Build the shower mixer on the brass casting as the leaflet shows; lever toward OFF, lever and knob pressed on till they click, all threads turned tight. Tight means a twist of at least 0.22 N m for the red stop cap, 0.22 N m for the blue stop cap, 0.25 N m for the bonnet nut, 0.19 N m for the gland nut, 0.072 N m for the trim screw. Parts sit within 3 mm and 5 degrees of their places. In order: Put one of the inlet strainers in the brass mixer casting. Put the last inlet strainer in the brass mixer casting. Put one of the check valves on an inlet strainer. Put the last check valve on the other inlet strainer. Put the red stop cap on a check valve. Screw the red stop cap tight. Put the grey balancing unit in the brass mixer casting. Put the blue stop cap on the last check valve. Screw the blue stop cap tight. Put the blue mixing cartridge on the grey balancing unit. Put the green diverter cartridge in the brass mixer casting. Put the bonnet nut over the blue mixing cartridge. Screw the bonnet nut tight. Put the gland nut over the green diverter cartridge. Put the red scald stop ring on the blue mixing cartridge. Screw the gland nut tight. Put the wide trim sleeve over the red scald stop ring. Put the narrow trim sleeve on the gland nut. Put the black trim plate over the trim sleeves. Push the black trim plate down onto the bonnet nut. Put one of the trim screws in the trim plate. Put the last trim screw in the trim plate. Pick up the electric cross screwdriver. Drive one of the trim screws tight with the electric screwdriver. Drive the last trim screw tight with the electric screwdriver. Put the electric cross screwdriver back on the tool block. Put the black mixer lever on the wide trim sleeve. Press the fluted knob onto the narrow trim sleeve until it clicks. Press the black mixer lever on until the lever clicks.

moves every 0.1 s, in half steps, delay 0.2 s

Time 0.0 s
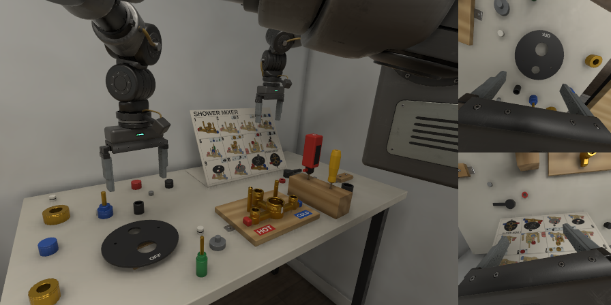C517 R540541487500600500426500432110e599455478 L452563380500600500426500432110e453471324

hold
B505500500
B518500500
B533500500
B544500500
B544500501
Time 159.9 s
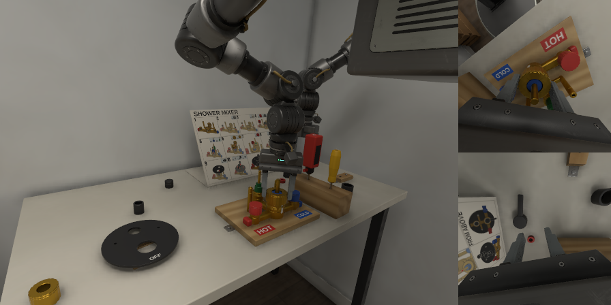C517 R574575485500600500575500434040e621466479 L537582407500600500402500518060e486483394

L503504499500584500500
L503504499500608500500e512478514
L502504501500614500500
L502504501500616500500e516468518
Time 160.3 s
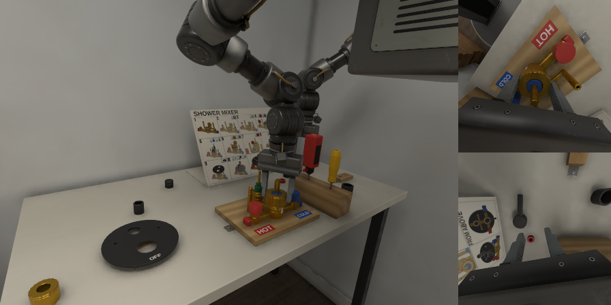C517 R574575484500600500575500434040e621466479 L537583407500600501414499552060e487481394

L502504501500616500500e511482511
L500504500500614500500e505494504
L502504501500614500500e499508497
L500504500500616500500e503506499
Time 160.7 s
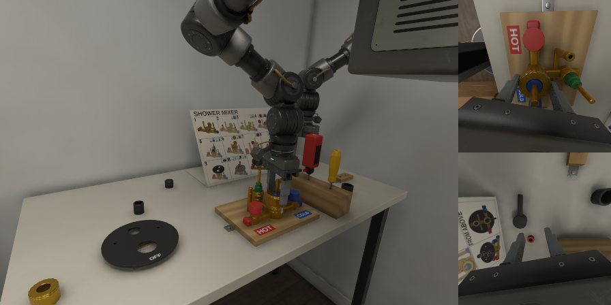C517 R574575485500600500575500434040e621466479 L537583407500600501466500594060e489476397

L502504501500614500500
L502504501500616500500e504502502
L502504501500614500500e500502500
L502504501500616500500e499508497
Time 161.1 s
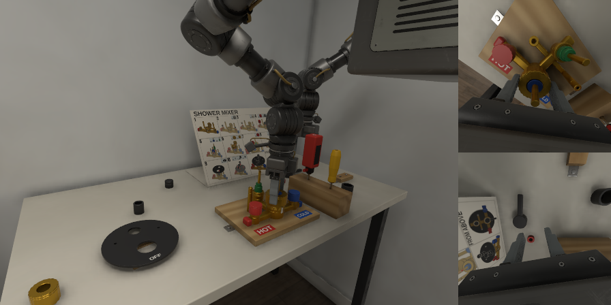C517 R574575485500600500575500434040e621466479 L537583407501600500542500591060e489476397

L502504501500616500500e504500502
L502504501500614500500e501508498
L502504501500614500500e502502501
L502504501500614500500e501508498
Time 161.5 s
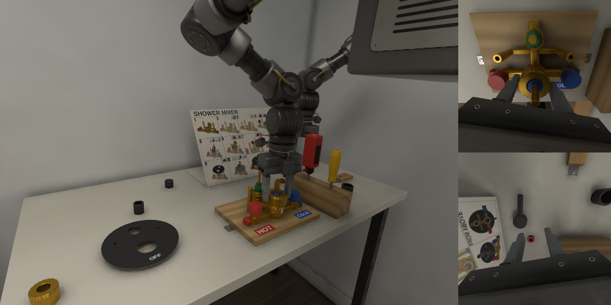C517 R574575485500600500575500434040e621466479 L537583407501600500597499525060e489476397

L502504501500616500500
L502504501500614500500e502502501
L502504501500614500500e506500502
L502504501500614500500e499510497
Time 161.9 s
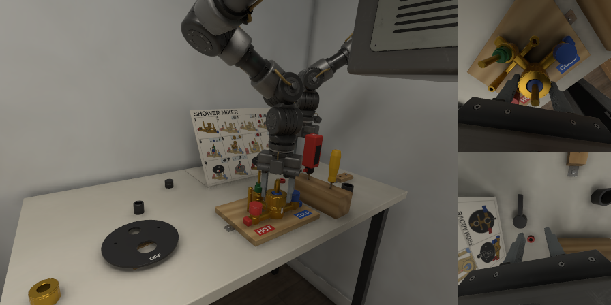C517 R574575485500600500575500434040e621466479 L537583407500600499587499450060e490476397

L502504501500616500500
L502504501500614500500e501508498
L502504501500614500500
L502504501500614500500e497508497
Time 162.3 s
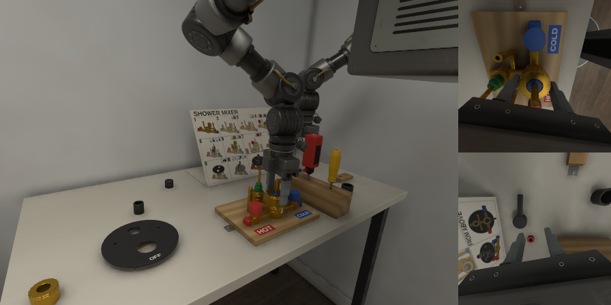C517 R574575485500600500575500434040e621466479 L537583407500600499527499404060e490476398

L502504501500614500500
L502504501501614498500
L502504501500608500500
L502504501500572500500
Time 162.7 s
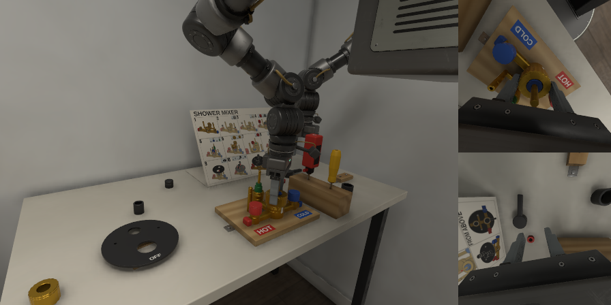C517 R574575485500600500575500434040e621466479 L537583407499600500452499412060e490476398

L503502499500532500500
hold
hold
hold
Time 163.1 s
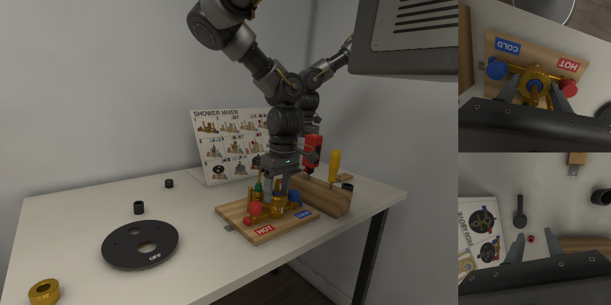C517 R575575485500600500575500434040e621466479 L537583407499600500421499439060e492472400

L500500500
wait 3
L500500500500500500510
L500500500500500500509
hold
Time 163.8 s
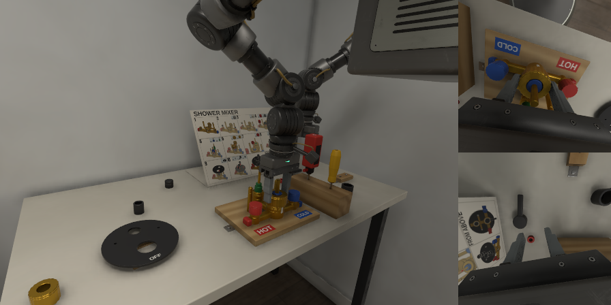C517 R575575485500600500575500434040e621466479 L537583407499600500421499439060e492472400

hold
L501500498500484500500
L503502499500442500500
L503502499500404500500
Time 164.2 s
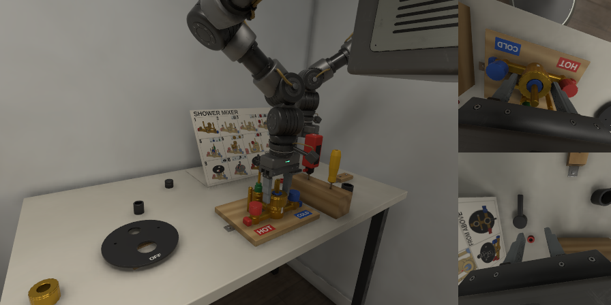C517 R575575485500600500575500434040e621466479 L537583407499600500421499439069e492472400

L500502500500386500500
L498500499500384500500
L500500500500384500500
L500500500502384501500
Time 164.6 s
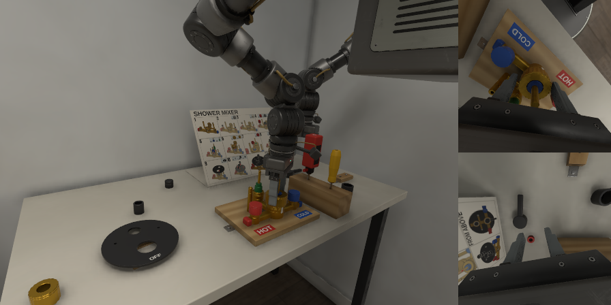C517 R575575485500600500575500434040e621466479 L537583407499600499463499407069e490477397

L501500498502384501500
L501500498500382500500
L500500500500384500500
L500500500500384500500e493524486
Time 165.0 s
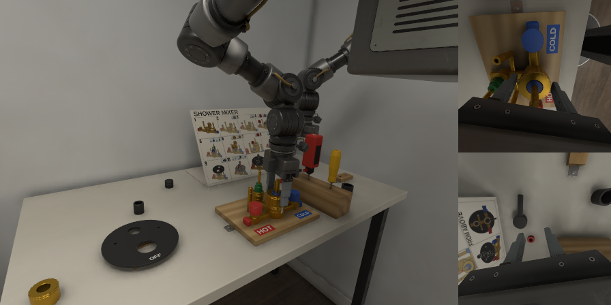C517 R574575485500600500575500434040e621466479 L537583407500600500541500409069e487483394

L500500500500382500500
L500500500500384500500
L500500500500382500500e500508496
L500500500500384500500e500500500
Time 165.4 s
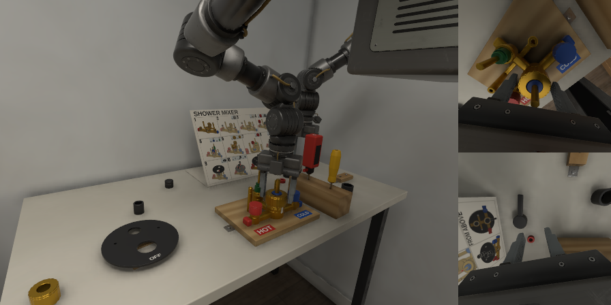C517 R574575485500600500575500434040e621466479 L537583407500600499590500457069e485488391

L500500500500384500500e501494503
L503500499500382500500e500500500
L500498500500384500500e500500500
L500498500500382500500e502502501
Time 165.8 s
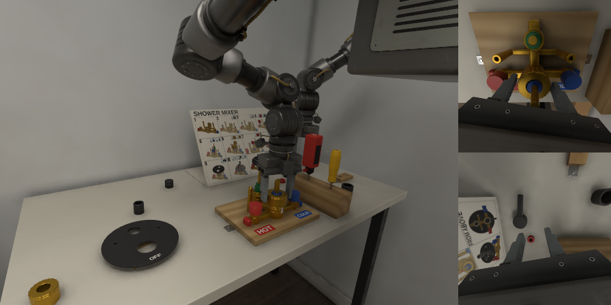C517 R575575485500600500575500434040e621466479 L537583407501600500589500545069e484490390

L500500500500382500500e501504498
L500500500500384500500e503496503
L500500500500384500500
L500500500500382500500e501498503
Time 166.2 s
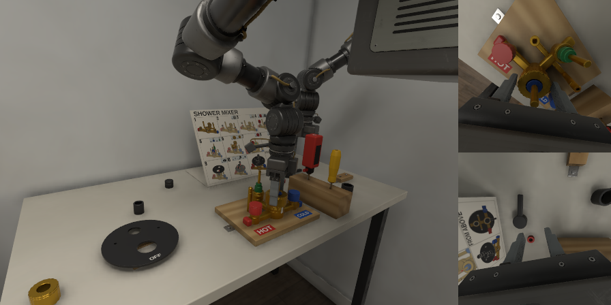C517 R574575485500600500575500434040e621466479 L537583407501600500530500595069e484490390

L501500498500382500500e501496503
L498498499500384500500e502500501
L500500500500382500500e502500501
L500500500500384500486
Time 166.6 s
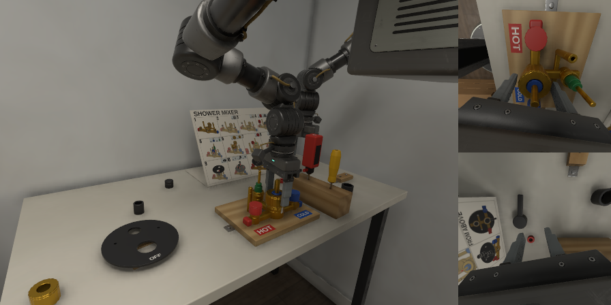C517 R574575485500600500575500434040e621466479 L537583407500600501453499588069e485489390

L500498500500384500500e500500500
L501500498498400499500e501496503
L500500500500438500500
L503500499500492500500
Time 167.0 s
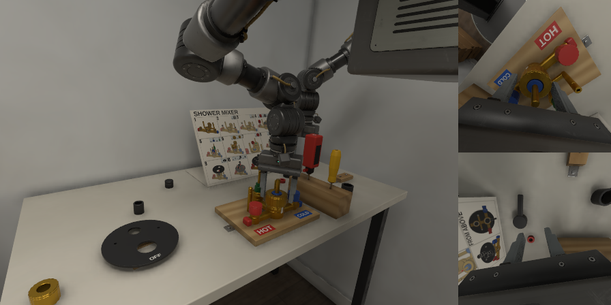C517 R575575485500600500575500434040e621466479 L537583407500600500404500527063e485490389

L503500499500552500500e501486507
L503500499500596500494
L503500499500618500500
L501500498500620500500
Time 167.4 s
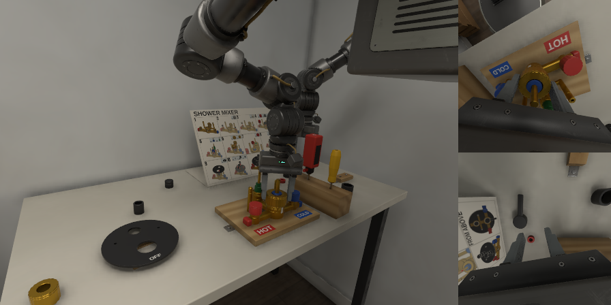C517 R574575485500600500575500434040e621466479 L537583407499600500401499514059e485489391

L501500498500620500500
L501500498500618500500
L501500498500620500500
L501500498500620500500
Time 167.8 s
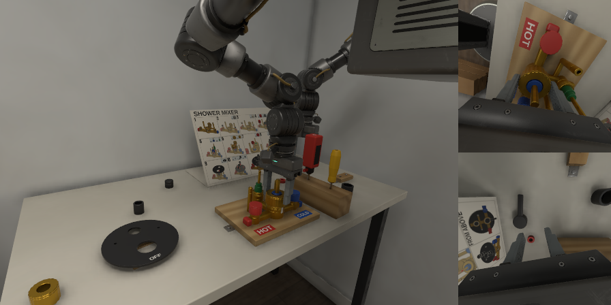C517 R574575485500600500575500434040e621466479 L537583407500600501442499582059e486484393

L501500498500620500500e516472518
L501500498500618500500
L501500498500620500500
L502502501499618502500e505496504
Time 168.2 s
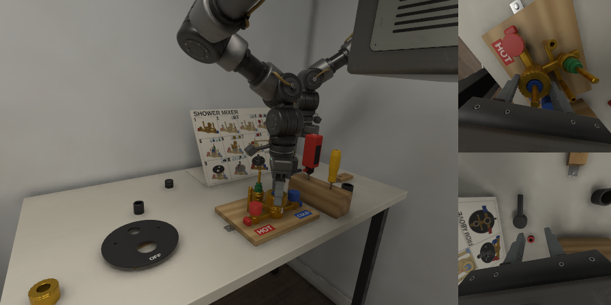C517 R574575485500600500575500434040e621466479 L537583407501600501520499598059e488479396

L502502501499618502500
L502502501500620500500e499508497
L502502501500622500500
L502502501500618500500e499508497
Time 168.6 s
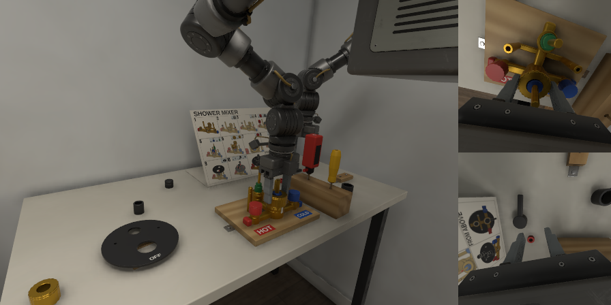C517 R574575485500600500575500434040e621466479 L537583407501600500585500553059e489476397

L502502501500618500500
L502502501500618500500e499508497
L503502499500620500500
L503502499500620500500e499508497
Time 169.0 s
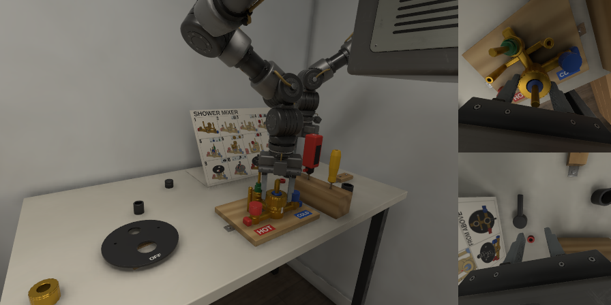C517 R574575485500600500575500434040e621466479 L537583407500600500596499474059e489476397

L503502499500620500500
L503502499500618500500e499508497
L503502499500620500500
L503502499500620500500e499508497
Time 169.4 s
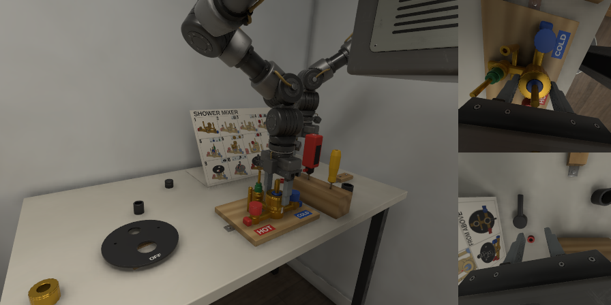C517 R574575485500600500575500434040e621466479 L537584407500600499547499411059e490476398

L503502499500620500500
L503502499500620500510
L503502499500618500509
L503502499500602500500
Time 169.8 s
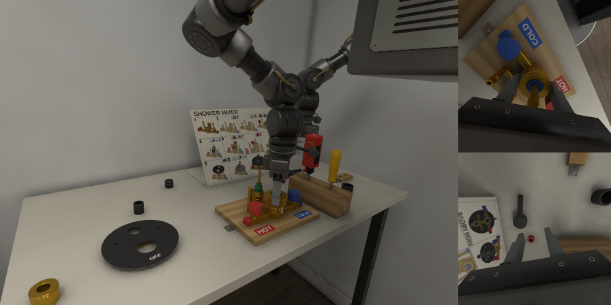C517 R574575485500600500575500434040e621466479 L537584407500600500467499406059e490476398

L503502499500560500500
hold
hold
hold
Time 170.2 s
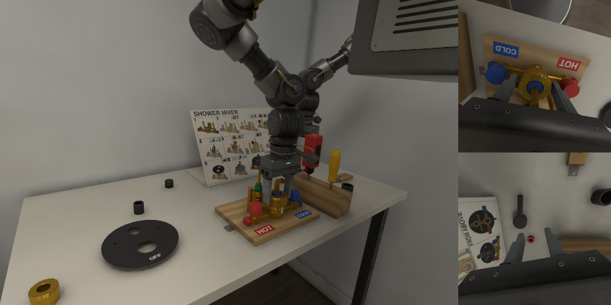C517 R575575485500600500575500434040e621466479 L538584407499600500417499444068e494472400

hold
hold
L500500500500454500500
L500500500500410500500
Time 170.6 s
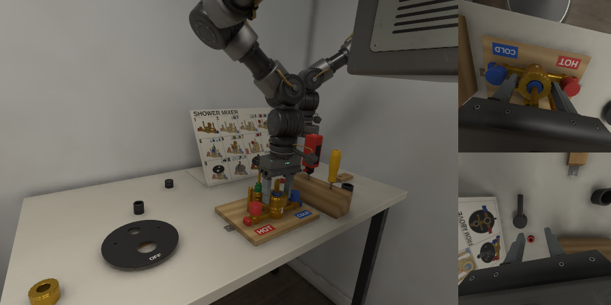C517 R574575485500600500575500434040e621466479 L537584407499600500415499448068e494472400

L498500499500384500500
L500500500500382500500
L500500500500380500500
L503500499502382501500
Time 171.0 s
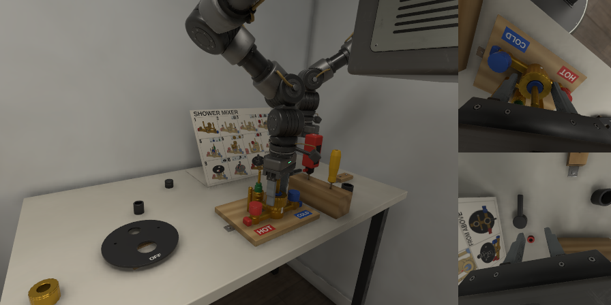C517 R575575485500600500575500434040e621466479 L538584407499600500441499419068e491476398

L501500498502382501500
L500500500500382500500
L498500499500380500500
L500498500500380500500
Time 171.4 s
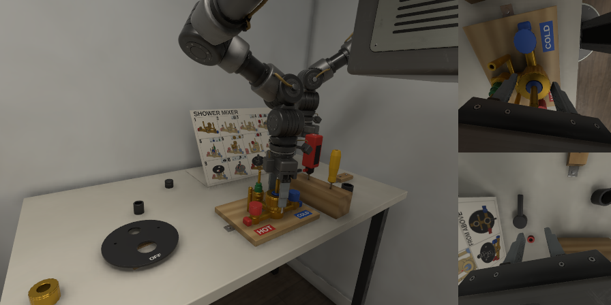C517 R574575485500600500575500434040e621466479 L538584407500600500519500402068e488482395

L501500498500382500500
L500500500500382500500
L500500500500382500500e496518490
L500500500500382500500e500500500
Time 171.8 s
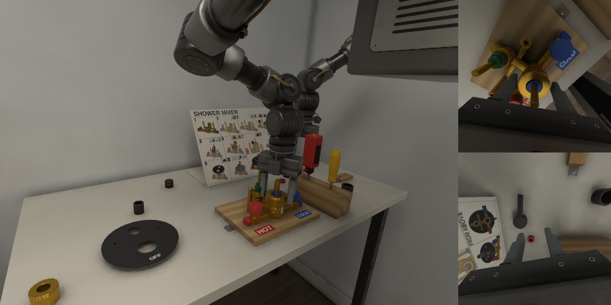C517 R574575485500600500575500434040e621466479 L537584407500600499590499455068e485488391

L500500500500382500500
L502498501500382500500e501496503
L501500498500382500500
L500498500499382502500e503494503
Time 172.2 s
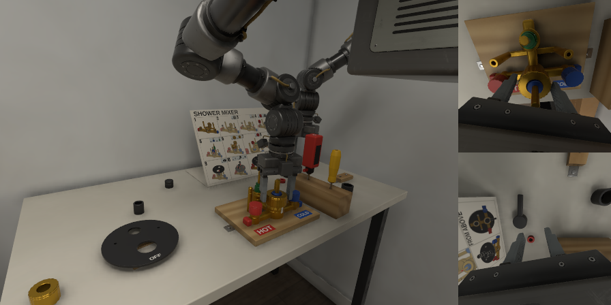C517 R574575485500600500575500434040e621466479 L537584407501600500594499535068e484490389

L501500498500382500500e502498501
L499498502500382500500e504490506
L501502498500382500500e499498502
L500500500500382500500e500502500
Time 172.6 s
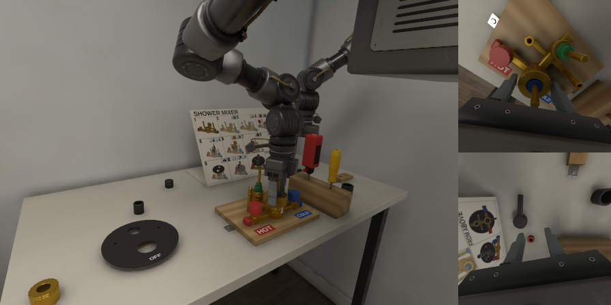C517 R574575485500600500575500434040e621466479 L537584407500600500549500587068e485490390

L500500500500380500500e502500501
L500498500500380500500
L500498500500380500500e503496503
L501500498500382500487e502502501
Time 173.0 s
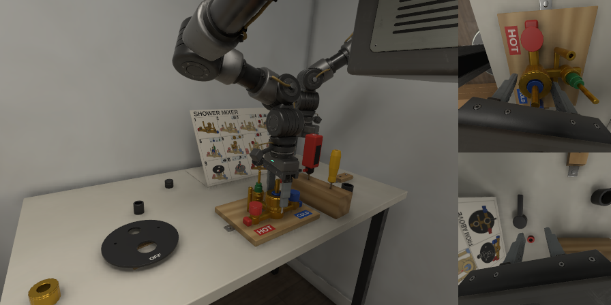C517 R575575485500600500575500434040e621466479 L537584407500600500470500595068e485490390

L499500502500382500500e500502500
L500500500500388500500e500500500
L501500498500424500500
L498500499500472500500
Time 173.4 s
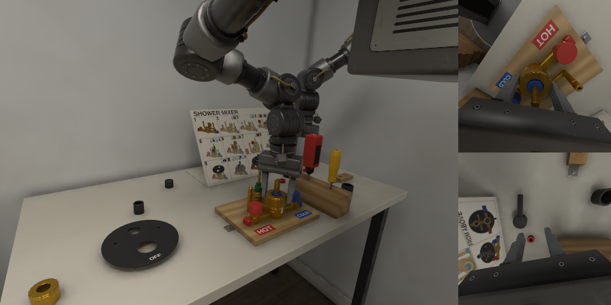C517 R575575485500600500575500434040e621466479 L537583407500600501406499534059e485490390

L498500499500536500495e500488506
L498500499500586500500
L498500499500614500500
L498500499500620500500
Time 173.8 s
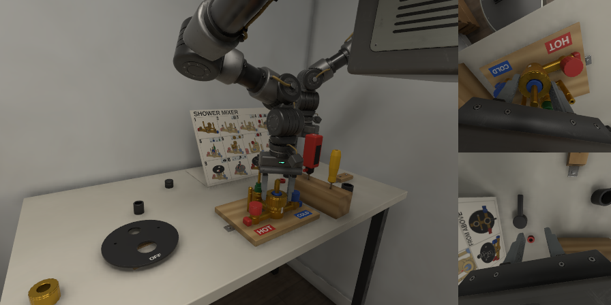C517 R575575485500600500575500434040e621466479 L537583407499600500400499510059e485489390

L498502499500622500500
L498502499500622500500
L498502499500620500500
L498502499500620500500
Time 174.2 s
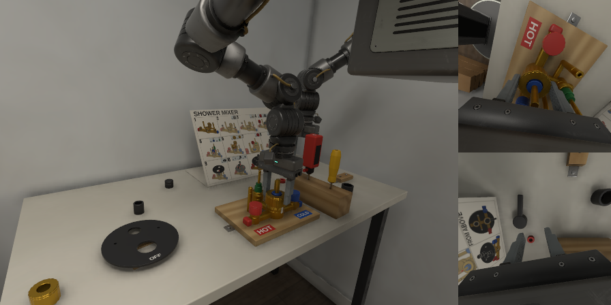C517 R575575485500600500575500434040e621466479 L537584407500600501437499578059e486485393

L498502499500618500500e516470518
L498502499499620502500
L498502499499620502500
L498502499499620502500e507494505
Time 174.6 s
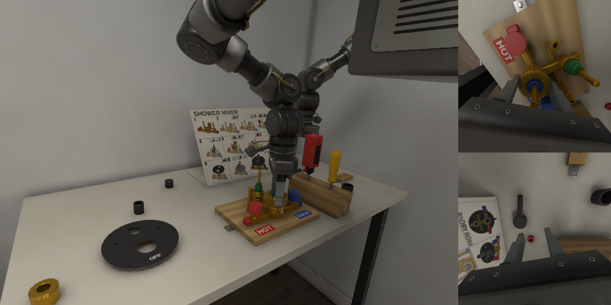C517 R575575485500600500575500434040e621466479 L537584407501600501515499599059e487480395

L498502499500620500500e502500501
L498502499500618500500e501506498
L498502499500618500500e504500502
L499502502500620500500e500502500
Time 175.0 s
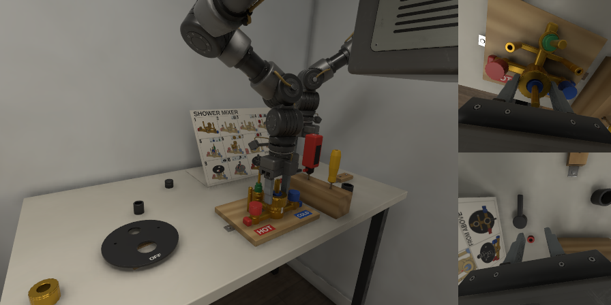C517 R575575485500600500575500434040e621466479 L537584407501600500583499556059e489477397

L499502502500618500500e504502502
L500502500500620500500e502502501
L500502500500618500500e502500501
L500502500500618500500e501506498
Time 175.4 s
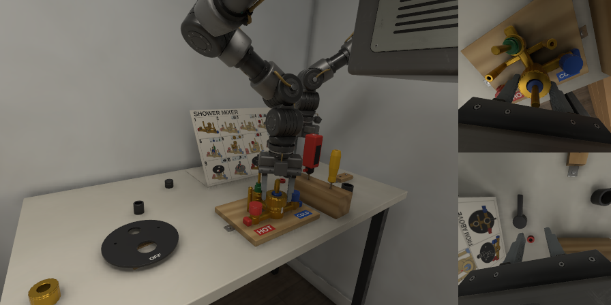C517 R575575485500600500575500434040e621466479 L537584407501600499598499478059e489477397

L500502500500620500500e502500501
L500502500502618501500e499508497
L500502500500618500500
L500502500500620500500e499508497
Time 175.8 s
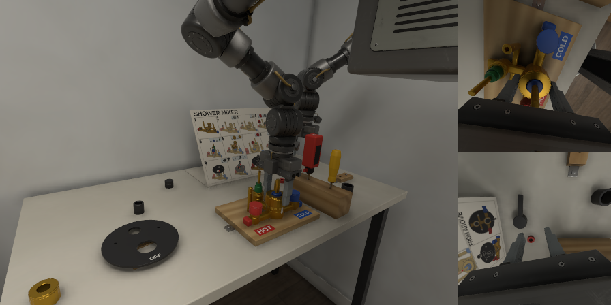C517 R575575485500600500575500434040e621466479 L537584407500600499559499420059e490477397

L500502500500622500500
L500502500500620500510
L500502500500620500500
L500502500500612500500
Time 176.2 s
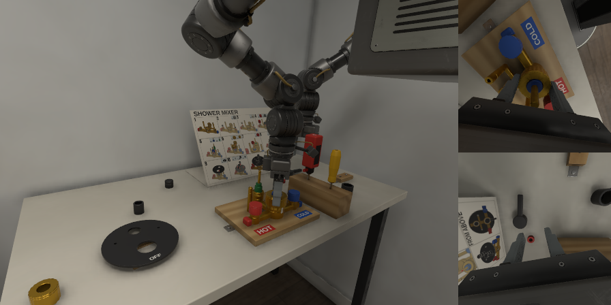C517 R575575485500600500575500434040e621466479 L537584407500600499472499404059e490477397

L500502500500576500500
hold
hold
hold
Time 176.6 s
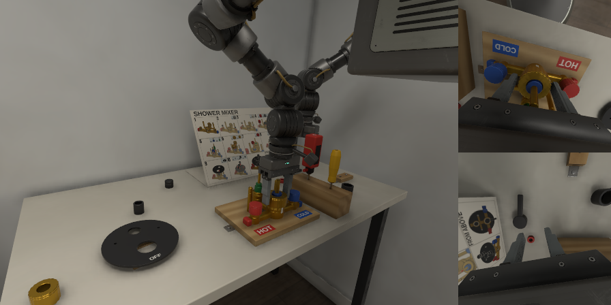C517 R575575485500600500575500434040e621466479 L537584407499600500416499446069e493472400

hold
hold
L500500500500454500500
L500500500500410500500
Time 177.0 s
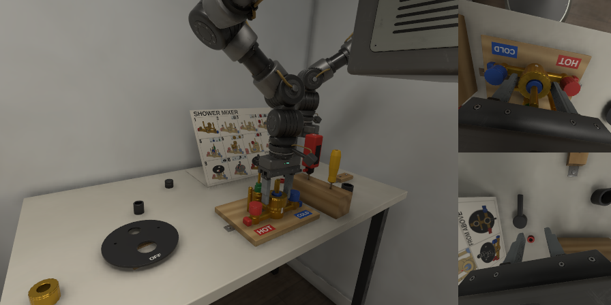C517 R574575485500600500575500434040e621466479 L537584407499600500415499448069e493472400

L500500500500384500500
L501500498500382500500
L501500498502380501500
L501500498502380501500
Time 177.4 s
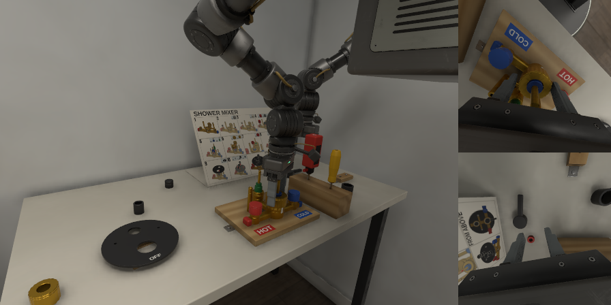C517 R575575485500600500575500434040e621466479 L537584407500600499449499414069e491476398

L500500500500380500500
L500500500500380500500
L500500500500380500500
L500500500500380500500
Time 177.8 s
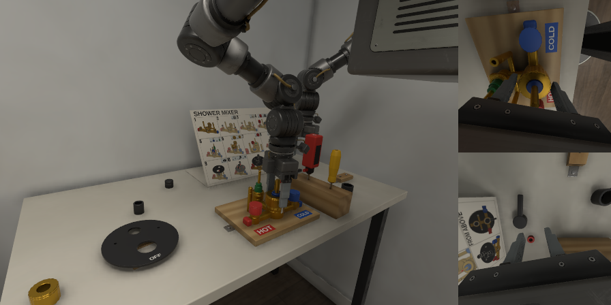C517 R575575485500600500575500434040e621466479 L537584407500600500528500404069e487482394

L500500500500382500500
L501500498500382500500e495522487
L500500500502382501500
L500500500500382500500e499502497
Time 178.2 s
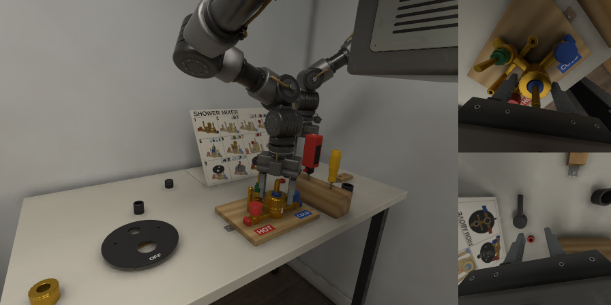C517 R574575485500600500575500434040e621466479 L537584407500600499594499465069e485488391

L500500500500382500500
L500498500500382500500e502492505
L501500498500380500500
L500498500500380500500e501496503
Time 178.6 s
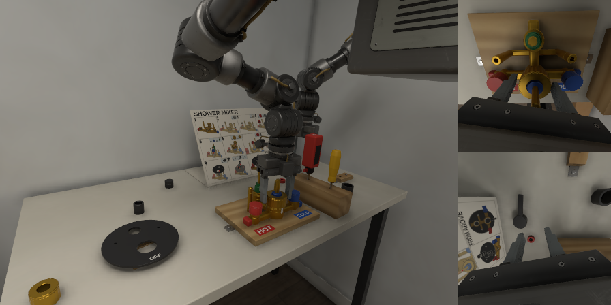C517 R574575485500600500575500434040e621466479 L537584407501600500590500543069e484490389

L500500500500382500500e502500501
L500498500500382500500e502498501
L500500500500380500500e501496503
L500500500500382500500e501498503
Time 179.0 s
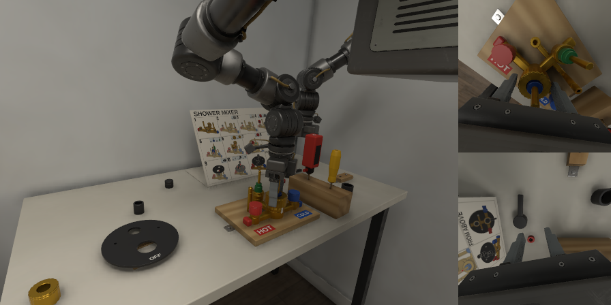C517 R574575485500600500575500434040e621466479 L537584407500600500530500596069e484490389

L500500500500382500500e503498503
L500498500500380500500e501504498
L500498500500380500500e501496503
L501500498500380500486e500502500
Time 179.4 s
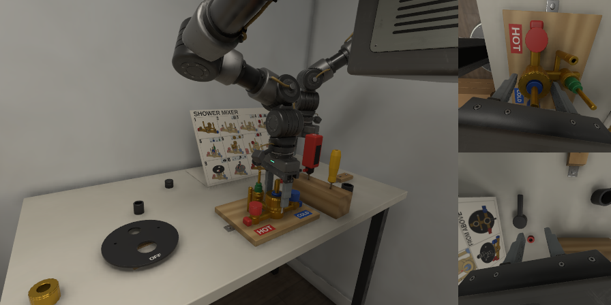C517 R575575485500600500575500434040e621466479 L537584407500600501460500592069e484490390

L500500500500382500500e499506497
L500500500500388500500e500500500
L500500500500426500500
hold
